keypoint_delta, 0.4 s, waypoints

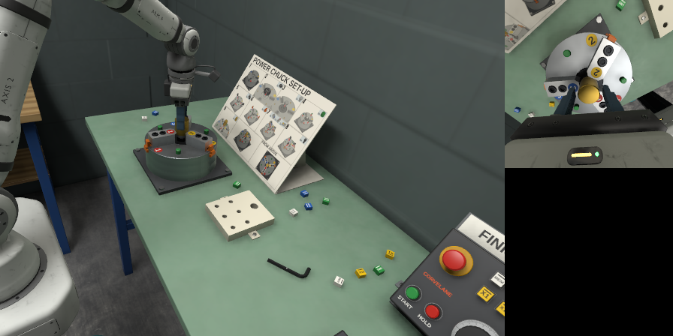R -146 463 855, 0 100 0, 6 0 -100, 51. Base. Camera 1474, 7 58 81, 99 -12 0

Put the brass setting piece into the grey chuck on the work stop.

R480430470500500519500500481
